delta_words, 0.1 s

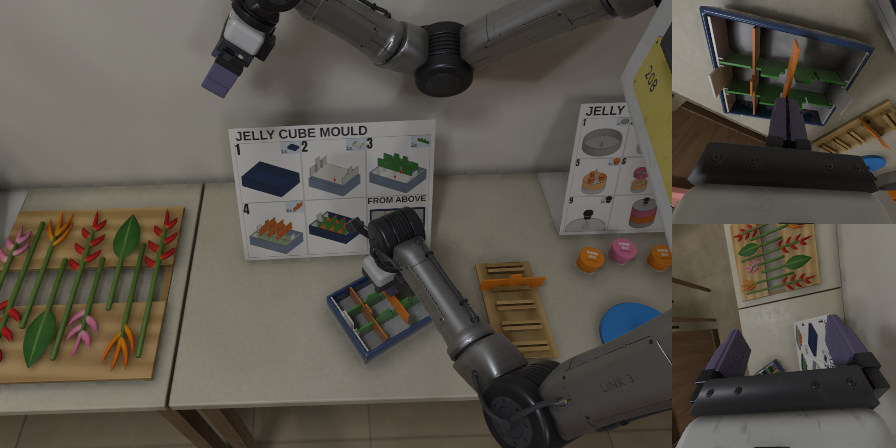R -195 501 673, -60 78 -16, -3 17 99, 94. L 87 845 465, 0 100 0, 85 0 52, 2. Base. Camera 960, -1 81 59, 100 2 0

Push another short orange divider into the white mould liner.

R right 0 L down 11 tipaway 0 close 1 B500500500
